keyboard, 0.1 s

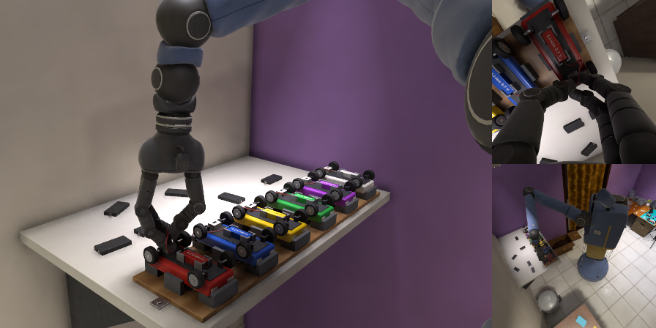R -127 347 677, -6 99 -9, -95 -8 -30, 0, tips 0 -7 174, 15 16 180, -15 1 173. Base. Camera 1231, 1 31 95, 100 -3 0

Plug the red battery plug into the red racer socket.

> d1 s1 index 0 -1 -1
